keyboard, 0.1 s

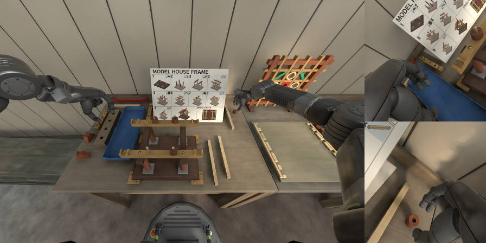R 346 510 571, 0 100 0, 0 0 100, 38, tips 15 21 124, 24 73 126, 7 73 126, -10 40 66, -21 39 59. L -292 326 320, 0 100 -1, -42 -1 -91, 38, tips 15 -20 125, 24 -73 125, 7 -74 125, -10 -41 66, -21 -39 60. Base. Head 0 45. Camera 1349, 0 75 66, 100 0 0

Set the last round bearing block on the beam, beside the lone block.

R> f1
